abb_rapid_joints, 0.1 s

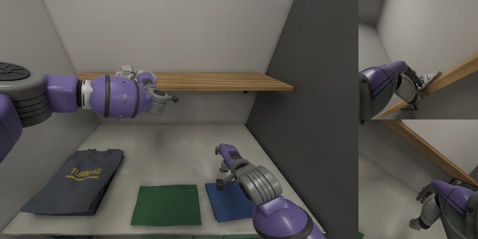R joints 5 23 -13 136 -2 -71 27, 413 -173 1023, 39 0 -92, 92 0 39, 53, tips 15 12 124, 21 81 125, 4 81 126, -13 82 122. L joints 111 25 -116 90 8 -88 110, 658 156 1257, 76 36 -54, -49 -23 -84, 14, tips 15 -30 124, 21 -60 126, 4 -60 125, -13 -59 122. Torso joints 538. Base. Head 0 34. Camera 93 0 1452, 83 0 -56, 0 -100 0
T_ROB_R: MoveAbsJ [4.8,23.1,-13.4,136.1,-1.6,-71.2,27.0], vmax, fine, tool0;
T_ROB_R: g_MoveTo 53.2;
T_ROB_R: Set_thumb [14.7,12.4,124.2];
T_ROB_R: Set_index [21.5,80.5,125.3];
T_ROB_R: Set_middle [3.6,80.7,125.6];
T_ROB_R: Set_ring [-12.8,81.8,121.9];
T_ROB_L: MoveAbsJ [111.1,24.6,-116.0,90.5,7.7,-88.0,110.1], vmax, fine, tool0;
T_ROB_L: g_MoveTo 14.3;
T_ROB_L: Set_thumb [15.5,-30.5,124.3];
T_ROB_L: Set_index [21.3,-59.7,125.5];
T_ROB_L: Set_middle [4.1,-59.8,125.5];
T_ROB_L: Set_ring [-12.9,-59.2,121.6];
Set_torso [538.3];
Set_base [0.0,0.0,0.0];
Set_head [-0.1,34.3];

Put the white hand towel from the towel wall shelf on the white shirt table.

T_ROB_R: g_MoveTo 53.7;
T_ROB_R: Set_thumb [14.8,12.0,124.2];
T_ROB_R: Set_index [21.4,80.3,125.3];
T_ROB_R: Set_middle [3.6,80.6,125.6];
T_ROB_R: Set_ring [-12.8,82.0,121.9];
T_ROB_L: MoveAbsJ [111.3,24.7,-115.8,90.2,7.8,-87.6,109.8], vmax, fine, tool0;
T_ROB_L: g_MoveTo 6.8;
T_ROB_L: Set_thumb [15.5,-34.4,124.3];
T_ROB_L: Set_index [21.3,-54.2,125.5];
T_ROB_L: Set_middle [4.1,-54.8,125.5];
T_ROB_L: Set_ring [-12.9,-54.3,121.7];
Set_base [-0.1,0.0,0.0];
Set_head [-0.2,34.3];
